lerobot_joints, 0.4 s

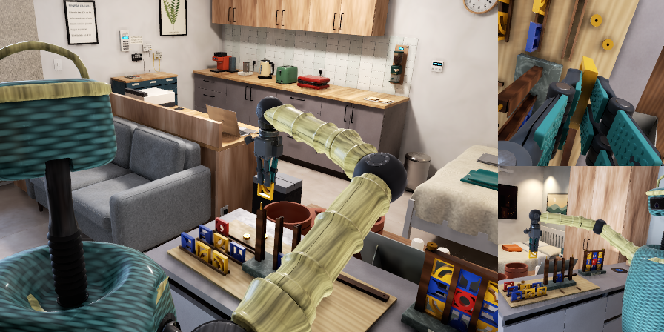R joints 116 35 73 78 111 93 -15, 864 -206 280, 0 0 -100, 82 -57 0, 11. Torso joints 688. Base. Camera -429 -320 821, 93 12 -36, 15 -99 4
{"j1.pos": 116.4, "j2.pos": 34.7, "j3.pos": 73.1, "j4.pos": 77.6, "j5.pos": 111.2, "j6.pos": 93.1, "j7.pos": -15.2, "grip.pos": 10, "t1.pos": 688.1, "forward.pos": 0.0, "left.pos": 0.0, "turn_left.pos": 0.0}

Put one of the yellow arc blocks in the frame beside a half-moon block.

{"j1.pos": 121.7, "j2.pos": 42.5, "j3.pos": 73.8, "j4.pos": 89.0, "j5.pos": 112.9, "j6.pos": 96.3, "j7.pos": -10.9, "grip.pos": 0, "t1.pos": 688.6, "forward.pos": 0.1, "left.pos": 0.0, "turn_left.pos": 0.0}
